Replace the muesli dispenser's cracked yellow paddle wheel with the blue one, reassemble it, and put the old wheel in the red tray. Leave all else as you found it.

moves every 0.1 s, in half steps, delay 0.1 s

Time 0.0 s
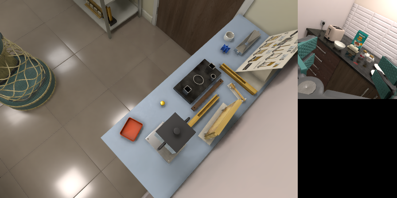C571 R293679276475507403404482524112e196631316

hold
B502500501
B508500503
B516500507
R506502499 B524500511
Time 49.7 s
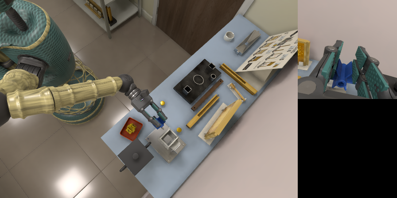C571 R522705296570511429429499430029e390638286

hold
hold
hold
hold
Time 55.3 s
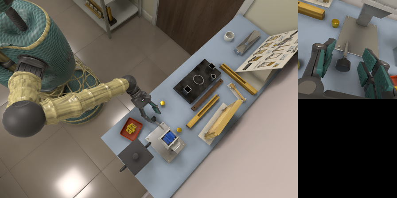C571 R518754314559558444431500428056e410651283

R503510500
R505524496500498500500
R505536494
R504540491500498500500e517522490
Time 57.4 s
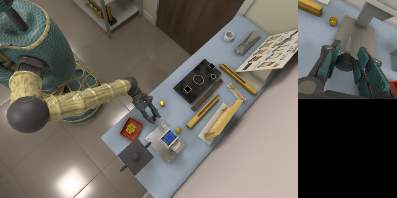C571 R518752311555555437433484428036e410648288

R479402482468502516500e464440550
R482418484472502514500e469452542
R488436486480502510500e476468532
R501462486488502506500e487484518
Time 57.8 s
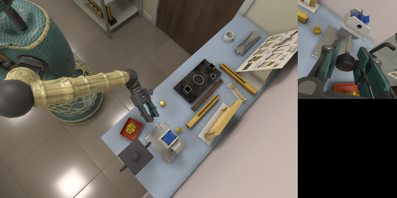C571 R514736308550547427434466433036e405639295

R509476484493502502500
R507488490
hold
hold
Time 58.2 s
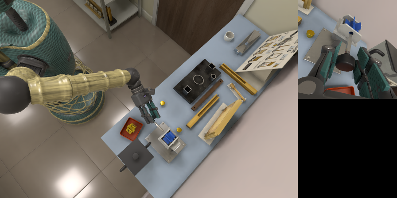C571 R516731305548545425435462435036e403637298

R505502494501500498500
R509502487502498497500
R513500482502498497500
R516498482
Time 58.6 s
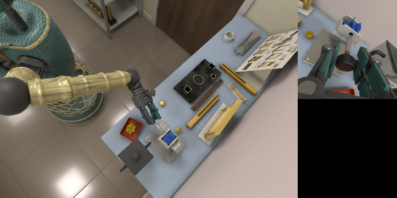C571 R517732303549545426434463434036e403637297

R519500481
R520500483e508512489
R521498478
R532500466
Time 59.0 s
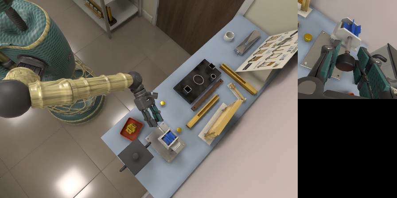C571 R519731301548547426434464434036e403639295

R541502458
R543504455
R542504456e517518487
R539504459
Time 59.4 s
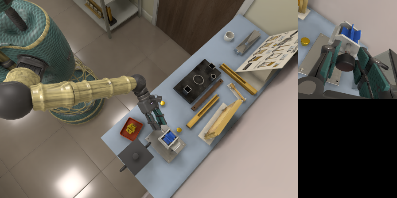C571 R524731296548548426435464434036e404640294

R530502465
R522502474
hold
R517502480
R516502482
R506502492495498496500
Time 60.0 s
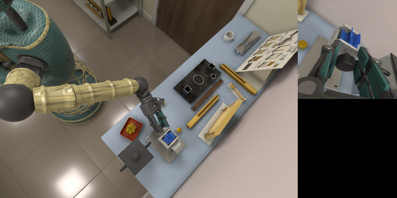C571 R526731294548547427435464434036e406641292

R498502503494498498500
R496502505
hold
hold
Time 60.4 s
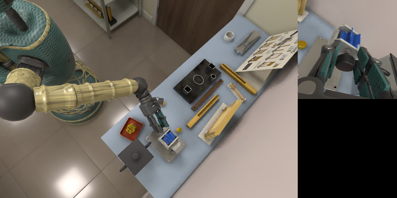C571 R526732294550545426435463434036e406641294

hold
R504500498
R508500493
R510498490e505508494
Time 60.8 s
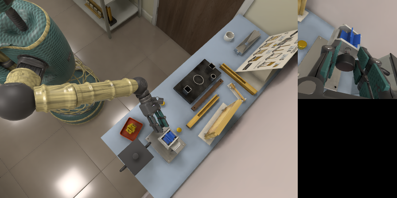C571 R526732294549545426435462434036e406641294

R515498486e506508492
R515500486e505506496
Re504504498
hold
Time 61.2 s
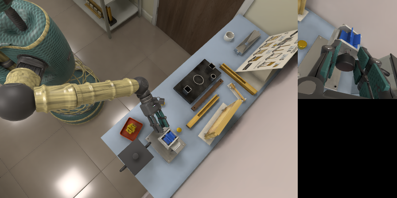C571 R527731294548547426435462434036e406641293

hold
R513504485503498490500
R512506484509498481500
R509506481515498476500
R509506481519498474500e476528445
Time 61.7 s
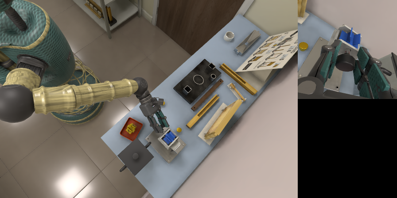C571 R526732294551546427433468433036e405642291

R511504481516500482500
R513500482510500490500
R513500485506500495500
hold
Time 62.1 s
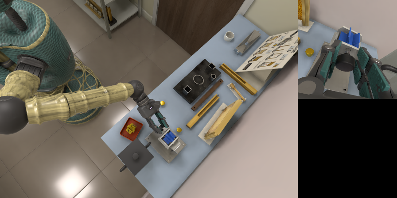C571 R526731293557548433430484430036e400645284

R513502485
hold
hold
R517504483
R521508481495500496500
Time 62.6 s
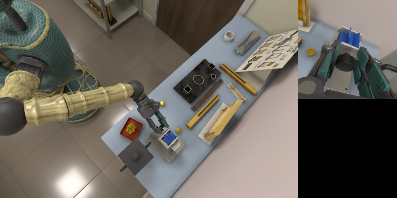C571 R526731293557549434430486430036e400645283

R524508478
R525508476496498495500
R525508476
R520506480
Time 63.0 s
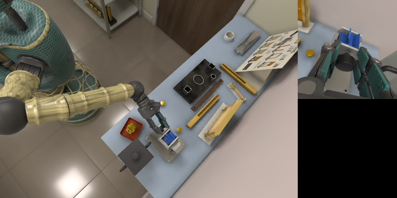C571 R527732293557548434430486430036e400645283

R515504486498498499500
R508500493500498500500
R505500494
hold
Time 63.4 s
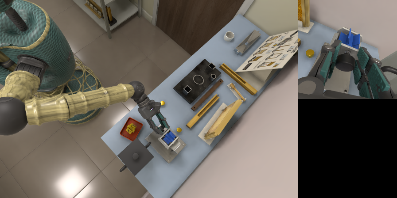C571 R527731293557549434430486430036e400645283

R506500495
hold
R508502493
R514504488e509510491
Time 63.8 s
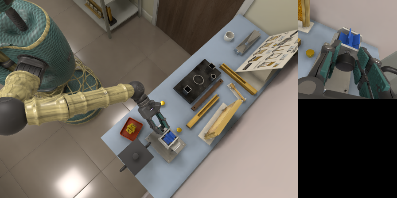C571 R527731293557549434431486429036e400645283

R520506483498500496500e511514491
R524508478
R527508473496498495500
R526508474
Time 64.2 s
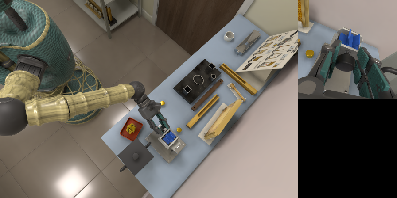C571 R527732292557549434430486430036e400646283

R523508479
R511504488498498499500
R501500498500498500500
R498498499
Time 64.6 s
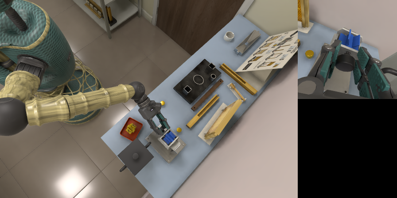C571 R527731292557549434430486430036e400646283

hold
hold
hold
R500500500500500500516
hold
